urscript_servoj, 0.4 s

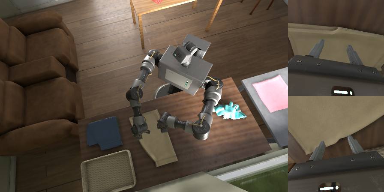R joints 101 -5 -119 50 -73 27 11, 641 -67 82, 0 0 -100, 71 71 0, 69. L joints 105 9 -109 101 -71 11 137, 494 75 82, 0 0 -100, 70 71 0, 69. Torso joints 625. Base. Camera 691 110 1367, -27 -24 -93, -52 85 -7
servoj([1.7594, -0.0840, -2.0781, 0.8787, -1.2790, 0.4757, 0.1977]) # right
rq_move(94) # right
servoj([1.8271, 0.1639, -1.9082, 1.7652, -1.2366, 0.1914, 2.3866]) # left
rq_move(94) # left
set_torso([0.625])
set_base([0.000, 0.000, 0.0000])

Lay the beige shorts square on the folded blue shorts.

servoj([1.7599, -0.0749, -2.0731, 0.8911, -1.2785, 0.4679, 0.2010]) # right
servoj([1.8262, 0.1589, -1.9077, 1.7599, -1.2371, 0.1925, 2.3862]) # left
set_base([0.000, 0.000, 0.0316])
